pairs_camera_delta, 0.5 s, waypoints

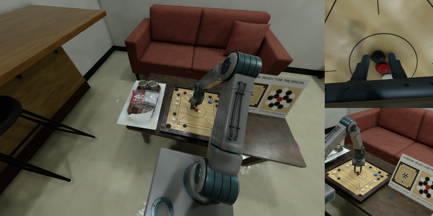R 256 -11 926, 0 58 81, 85 -43 31, 38. Base. Camera 1265, 0 -58 -82

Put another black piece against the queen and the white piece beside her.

position x=+132 y=-89 z=+42 rotation rx=-0.1 ry=+17.8 rz=+25.2 | base forward=+0 left=+0 turn_left=+0.0
